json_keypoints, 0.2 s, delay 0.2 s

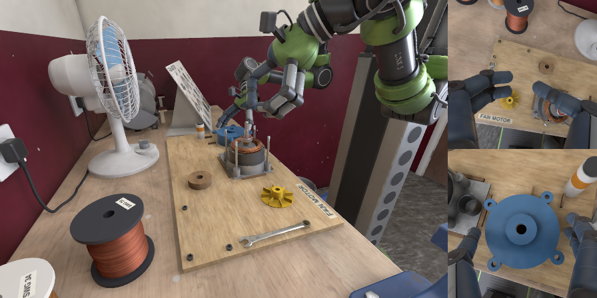R 479 -97 53, 54 17 -82, 30 -95 1, 126, tips 0 -72 145, 12 71 147, -12 71 146. L 557 232 219, 57 -1 -82, 11 -99 10, 26, tips 0 22 129, 12 -21 131, -12 -21 131. Base. Camera 721 562 322, -27 -86 -44, -95 32 -3
{"right": {"points": [413.4, -117.0, 151.6, 456.7, -27.3, 52.5, 500.7, -166.4, 53.3], "thumb": [0.0, -72.2, 145.5], "index": [11.5, 71.0, 146.5], "middle": [-11.5, 70.7, 146.3]}, "left": {"points": [488.4, 234.1, 317.3, 559.6, 209.7, 221.1, 554.6, 254.9, 216.7], "thumb": [0.0, 22.1, 129.2], "index": [11.5, -20.5, 130.8], "middle": [-11.5, -20.8, 131.1]}, "base": [0.0, 0.0, 0.000]}

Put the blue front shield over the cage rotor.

{"right": {"points": [413.1, -117.1, 144.1, 456.4, -27.9, 45.1, 500.2, -166.0, 45.8], "thumb": [0.0, -70.2, 145.5], "index": [11.5, 69.2, 146.4], "middle": [-11.5, 68.3, 146.3]}, "left": {"points": [488.4, 234.1, 317.3, 559.6, 209.8, 221.1, 554.6, 254.7, 216.8], "thumb": [0.0, 21.5, 129.1], "index": [11.5, -20.6, 130.9], "middle": [-11.5, -20.9, 131.1]}}
